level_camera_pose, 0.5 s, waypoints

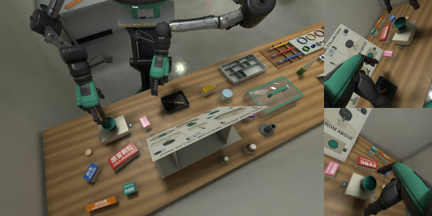R -266 527 274, -1 100 -1, 21 -1 -98, 96, tips 16 -12 123, 24 101 126, 6 106 126, -10 40 66, -22 39 59. L -45 549 414, 1 100 2, 19 -2 98, 96, tips 15 13 123, 24 -106 124, 7 -106 125, -10 -40 66, -22 -39 59. Base. Camera 1517, -4 89 46, 100 4 0
R434632318499600499521499402096t500500500i500500500m500500500r500500500l500500500 L489637353501600502519498598096t500500500i500500500m500500500r500500500l500500500 B500500500

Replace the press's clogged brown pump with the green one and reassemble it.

R432623332500600500536500407096t500500501i500504498r500500499 L489637354m500501500
